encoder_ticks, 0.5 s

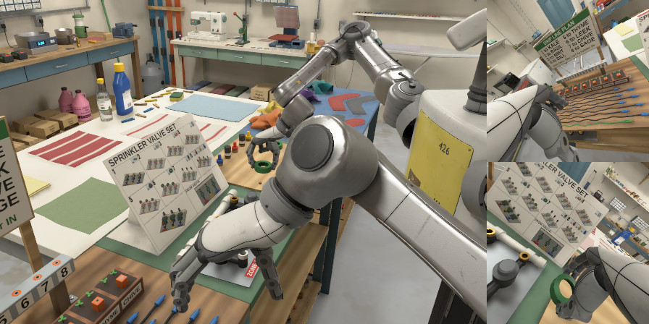R joints 86 106 -104 131 -130 54 -95, 446 -442 960, 0 0 -100, 91 -41 0, 50, tips 13 17 134, 26 83 135, 7 83 135, -11 46 60. L joints 57 87 -33 133 76 -83 61, 560 333 1179, 0 0 -100, -100 0 0, 104, tips 9 10 133, 25 -112 135, 7 -113 135, -11 -113 131. Torso joints 732. Base. Camera 560 716 1567, -4 -89 -46, -100 4 1
3028,3254,862,3536,569,2667,967,50,13,17,134,26,83,135,7,83,135,-11,46,60,2695,3033,1674,3559,2907,1098,2746,104,9,10,133,25,-112,135,7,-113,135,-11,-113,131,732,0,0,2048

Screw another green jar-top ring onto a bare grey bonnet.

3089,3066,856,3533,563,2655,957,35,14,50,126,24,66,132,6,67,131,-11,46,60,2694,3034,1675,3559,2908,1100,2746,104,9,10,133,25,-112,135,7,-113,135,-11,-113,131,732,0,0,2048
